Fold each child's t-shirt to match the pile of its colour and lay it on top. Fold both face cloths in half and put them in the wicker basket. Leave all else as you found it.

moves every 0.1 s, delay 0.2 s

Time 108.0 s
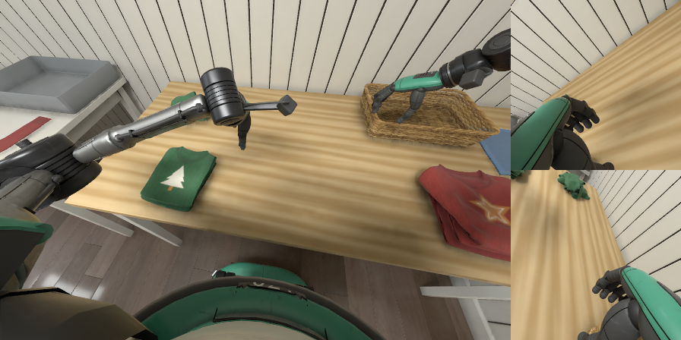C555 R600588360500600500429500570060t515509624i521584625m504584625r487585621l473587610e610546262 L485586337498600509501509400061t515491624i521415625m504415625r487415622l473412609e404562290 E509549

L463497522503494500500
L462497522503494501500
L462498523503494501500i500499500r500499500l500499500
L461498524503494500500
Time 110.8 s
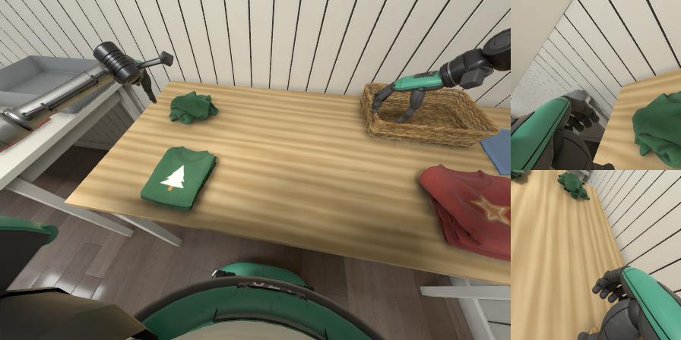C555 R599587359499600501430499571060t515509624i521584625m504584625r487585621l473587610e612546260 L409582385483593532543536417064t515492624i521414625m504414625r487413622l473411609e385552275 E509549

R489495493502503502500 L520502500504497503500
R487494493502503502500 L522503500504497503500
R486494492502503502500 L523504500504497503500
R486493491502503502500 L523504501504497502500i500501500m500501500r500501500
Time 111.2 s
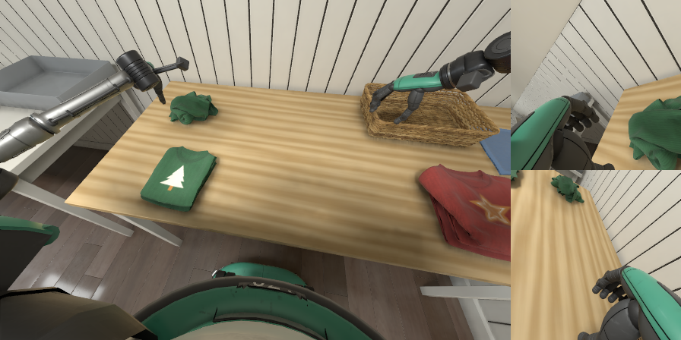C555 R595585357497600504434495575060t515509624i521584625m504584625r487585621l473587610e615546255 L417583385478590537546543422064t515492624i521414625m504414625r487413622l473411609e389556279 E509549

R486493491503503502500 L524503501504497502500
R484493491503503502500 L523504501504497503500
R483493490502503502500 L522504501504497503500
R484492490501503501500t500499500i500501500m500501500r500501500 L520504502504497502500t500499500l500501500e516505511
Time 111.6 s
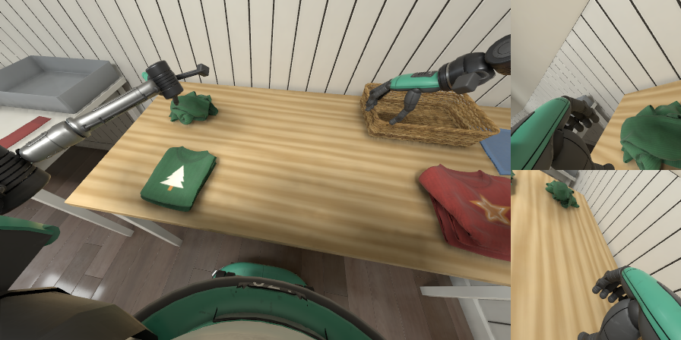C555 R589583353495600508437490577060t515509624i521584625m504584625r487585621l473587610e619546249 L427584386473587541548549427063t515492624i521415625m504414625r487414622l473411609e395560284 E509549

R484492490502503501500 L519505503504497502500
R483492490502503502500 L519506503503497503500
R483493490502503502500 L520508503503497503500
R483492490502503502500 L519508505503497503500
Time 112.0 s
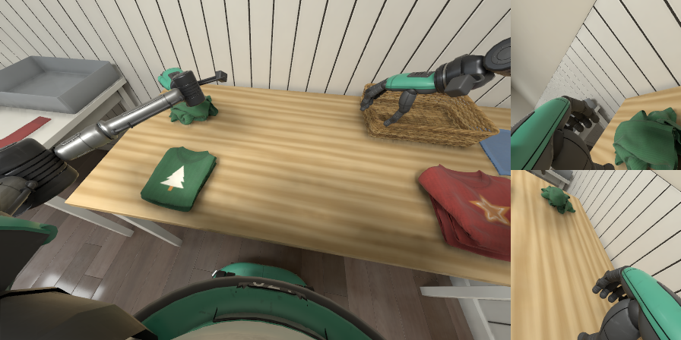C555 R581580349493599512441487580061t515509624i521585625m504585625r487585621l473587610e621545244 L436587387468584544549555432062t515492624i521415625m504414625r487414622l473412609e403563288 E509549

R483493490502503502500 L519509506503497503500
R483493491502503502500 L519509506504497503500
R485494491502503502500 L519510506504497503500
R486493491502503502500 L518511506503497502500i500501500
